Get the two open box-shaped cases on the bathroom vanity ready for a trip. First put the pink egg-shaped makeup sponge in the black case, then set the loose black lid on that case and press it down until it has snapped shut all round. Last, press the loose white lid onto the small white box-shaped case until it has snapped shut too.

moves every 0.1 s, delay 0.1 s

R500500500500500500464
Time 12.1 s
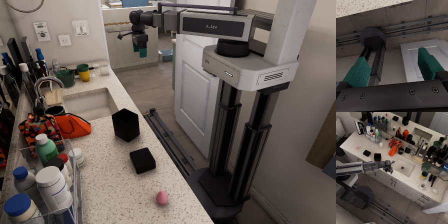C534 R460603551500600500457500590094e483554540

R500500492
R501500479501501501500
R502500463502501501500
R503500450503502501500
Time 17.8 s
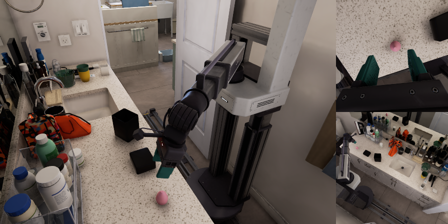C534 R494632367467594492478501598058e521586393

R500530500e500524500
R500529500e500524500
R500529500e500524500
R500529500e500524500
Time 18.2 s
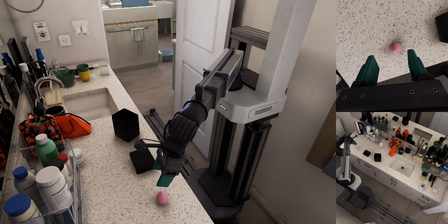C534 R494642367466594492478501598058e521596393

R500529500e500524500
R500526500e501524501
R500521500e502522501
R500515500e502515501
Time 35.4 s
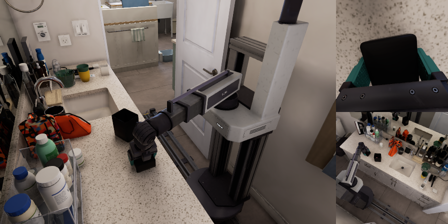C534 R472667414485594530590500544085e496621418

R500469500e501476498
R500470500e500476499
R500470500e500476500
R500470500e500476500
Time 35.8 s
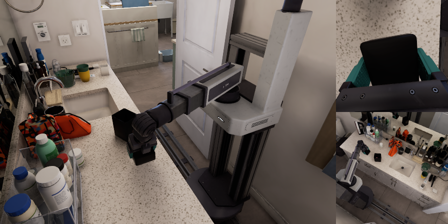C534 R472656414485594532590500544085e497609417

R500471500e500476500
R500471500e500476500
R500471500e500476500
R500473500e500476501
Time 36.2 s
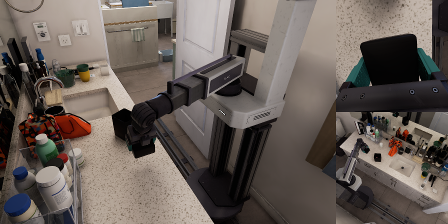C534 R472647414485594531590500544085e497601417

R500478500e499477502
R500487500e499486502
hold
hold
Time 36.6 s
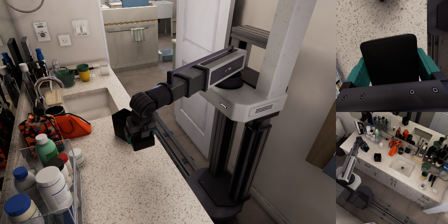C534 R472638414485594530590500544085e496592418

hold
hold
R494500511499497500500
R488501522499494499500
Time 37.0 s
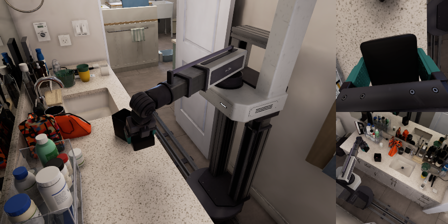C534 R472639414485594530590500544085e496593418

R482501535498491499500
R479501541498489499500
R477500545499487500500
R476500546500487500500
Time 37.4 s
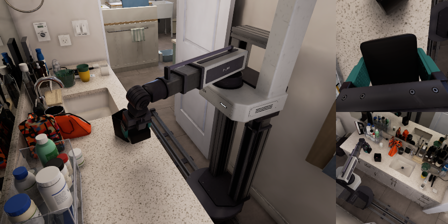C534 R466639426484595526585500553085e493593430

R476499546500487501500
R476499546500487501500
R476499546501487502500
R476499545502487502500
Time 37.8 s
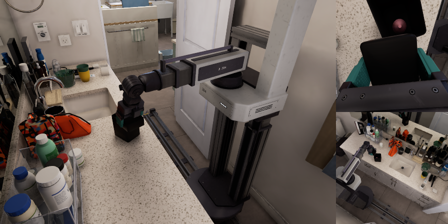C534 R455639447479595521572501570085e487593451

R480499537502489502500
R486498528502492502500
R493499515
R497499505
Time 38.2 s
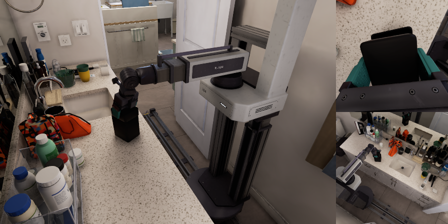C534 R448639460473594520562501579085e484593461

hold
R500500500
hold
R500502500
R500506500e500506500
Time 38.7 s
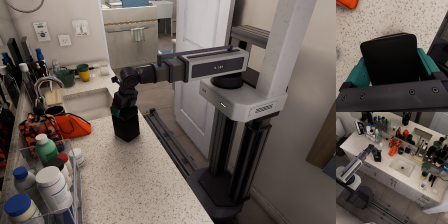C534 R448639461473594520562500579085e484593461

R500510500e500510500
R500509500e500509500
R500504500
hold
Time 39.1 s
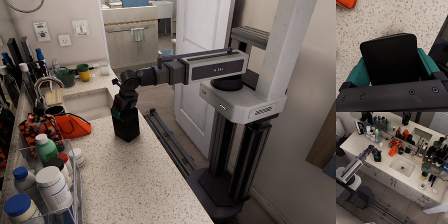C534 R448641461473594521562501579085e484595461

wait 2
R500498500
R500495500
R500494500500499500500
hold
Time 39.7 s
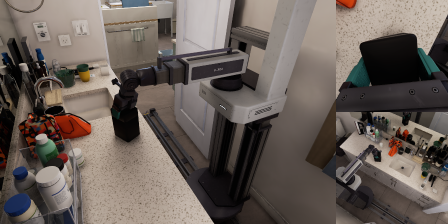C534 R448641461473594521562500579085e484595461

R500499500
hold
hold
hold
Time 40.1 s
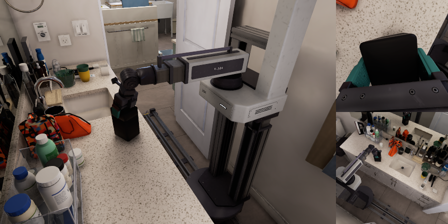C534 R448640461473594521561500579085e484594461

R500501500
R500503500
R500505500
R500504500
hold
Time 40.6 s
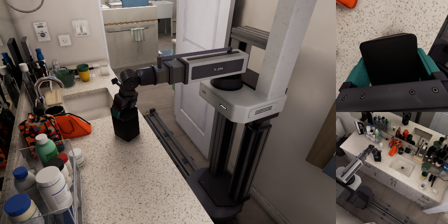C534 R448641461473594521561500579085e484595461

hold
R500501500500500500510
hold
hold
R500500500
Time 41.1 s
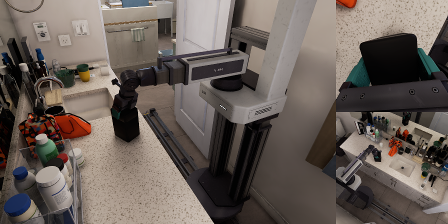C534 R448641461473594521561500579085e484596461

hold
hold
hold
hold
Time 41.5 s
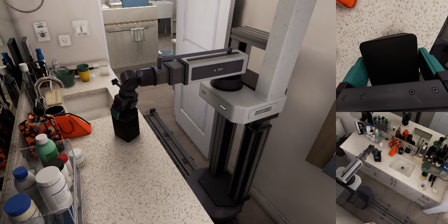C534 R448641461473594521561500579094e484596461

hold
R500496500e500496500
R500488500e500487500
R500479500e500480500
R500473500e500476500
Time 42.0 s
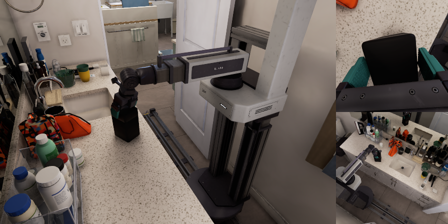C534 R448637461473594521561500579094e484591461

R500474500e500475500
R500479500e499479500
R500488500e499488500
hold
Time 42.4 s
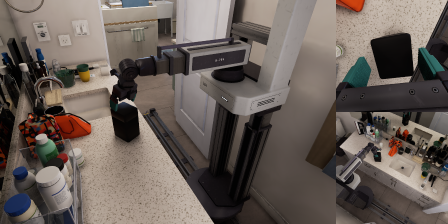C534 R448629461473594521561500579094e484583461

hold
hold
B500497500
B500491500
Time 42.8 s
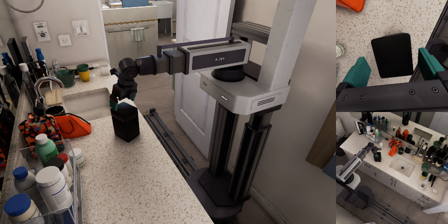C534 R448629461473594521561500579094e484583461

B500482500
B500473500
B500465500
B500458500
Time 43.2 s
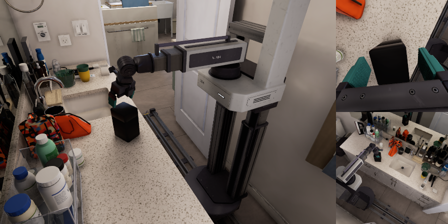C534 R444629468473594521561500579094e481583466

B500451500
B500445500
B500440500
B500435499
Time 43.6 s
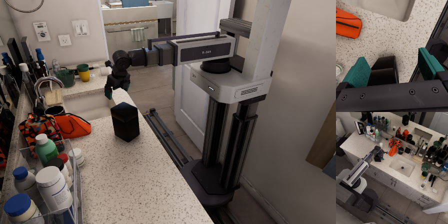C534 R435629487473594521561500579094e473583484

B500431499
B500428500
B500426500
B500426500
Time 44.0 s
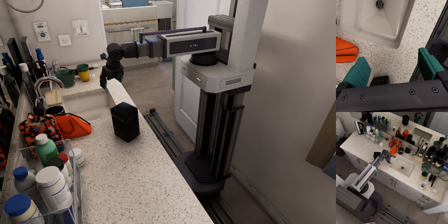C534 R423629513473594521561500579094e461583510

B500426500
B501426500
B501428500
B500431499
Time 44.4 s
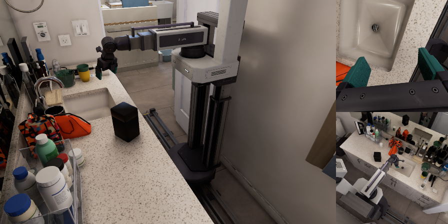C534 R407629545473594521561500579094e444583544

B499435500
B500440500
B501445500
B500451499
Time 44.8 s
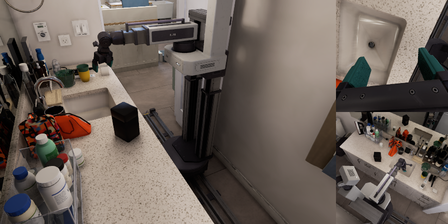C534 R396629568473594520561500579094e433583567

B500457500
B500465500
B500473500
B500481500
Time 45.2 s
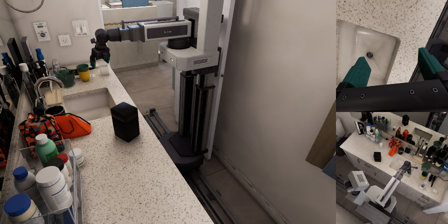C534 R390629581473594520561500579094e427583579

B500489500
hold
hold
hold
